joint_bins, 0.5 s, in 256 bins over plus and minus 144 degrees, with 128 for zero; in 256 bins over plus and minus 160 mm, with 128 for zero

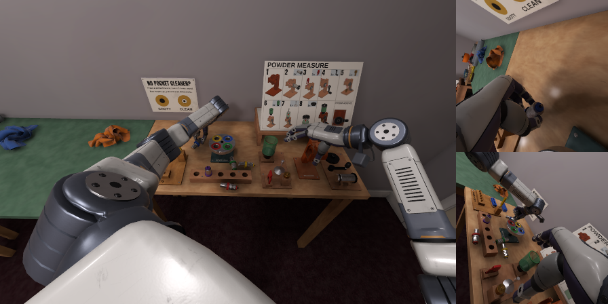R joints 58 1 -46 68 82 -69 -47, 578 149 1056, -1 34 -94, -1 94 34, 96, tips 15 -12 123, 21 106 124, 4 106 125, -13 107 122, -28 104 102. L joints 43 44 -30 52 18 -102 84, 504 600 869, -28 -12 -95, 20 -98 6, 10, tips 15 -28 124, 15 -63 125, 7 -43 68, -10 -40 60, -21 -39 55. Torso joints 773. Base. Head 42 47. Camera 110 54 1484, 51 46 -73, 67 -74 0

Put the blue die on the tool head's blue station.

128 128 128 128 128 128 128 255 128 128 128 128 128 128 128 128 128 128 128 128 128 128 128 115 132 135 162 117 126 159 0 128 128 128 128 128 128 128 128 126 128 127 126 128 127 126 128 128 128 128 128 128
